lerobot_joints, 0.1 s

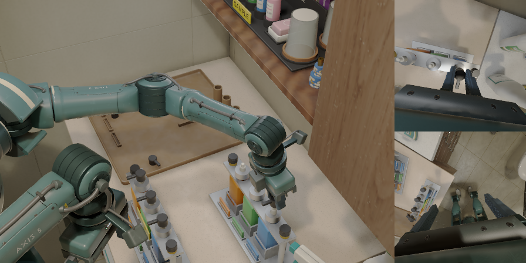R joints 119 15 -92 87 118 -97 74, 416 -9 353, 0 0 -100, 0 -100 0, 110. L joints 81 41 -69 66 66 -96 68, 604 359 187, 14 15 -98, 74 -67 1, 23. Torso joints 463. Base. Camera 750 -380 1063, -30 67 -67, 92 39 -2
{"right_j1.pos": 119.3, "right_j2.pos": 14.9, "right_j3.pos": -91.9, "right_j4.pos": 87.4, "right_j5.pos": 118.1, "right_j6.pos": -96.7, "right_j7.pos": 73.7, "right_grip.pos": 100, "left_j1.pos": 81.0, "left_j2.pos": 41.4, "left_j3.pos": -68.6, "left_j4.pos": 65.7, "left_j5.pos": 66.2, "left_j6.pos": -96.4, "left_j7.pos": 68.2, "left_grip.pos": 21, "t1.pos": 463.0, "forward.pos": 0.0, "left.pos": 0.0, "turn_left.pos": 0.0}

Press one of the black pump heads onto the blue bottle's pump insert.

{"right_j1.pos": 119.3, "right_j2.pos": 14.9, "right_j3.pos": -92.0, "right_j4.pos": 87.4, "right_j5.pos": 118.1, "right_j6.pos": -96.7, "right_j7.pos": 73.7, "right_grip.pos": 100, "left_j1.pos": 80.4, "left_j2.pos": 41.4, "left_j3.pos": -68.6, "left_j4.pos": 65.7, "left_j5.pos": 66.0, "left_j6.pos": -95.9, "left_j7.pos": 68.3, "left_grip.pos": 13, "t1.pos": 463.0, "forward.pos": 0.0, "left.pos": 0.0, "turn_left.pos": 0.0}
